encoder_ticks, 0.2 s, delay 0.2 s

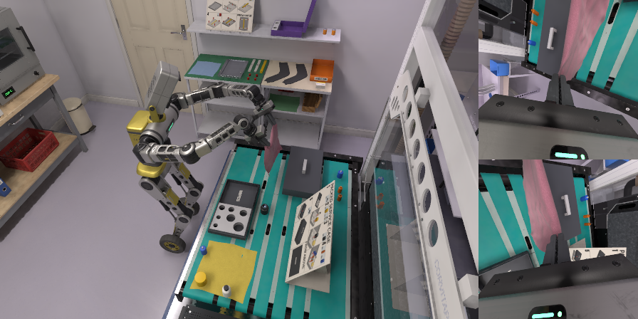R joints 106 12 -84 53 -101 71 -48, 676 -51 269, 61 18 -77, 79 -3 62, 2. L joints 101 21 -76 55 -101 72 -62, 683 127 270, 59 -23 -77, -79 4 -62, 2. Torso joints 414. Base. Camera 826 -1231 1370, -18 68 -71, 98 21 -4
3248,2183,1088,2657,904,2850,1504,2,3200,2291,1187,2678,901,2873,1342,2,414,0,0,2048

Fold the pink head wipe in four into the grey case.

3248,2187,1089,2661,904,2848,1506,5,3199,2292,1187,2680,901,2872,1344,0,414,0,0,2048
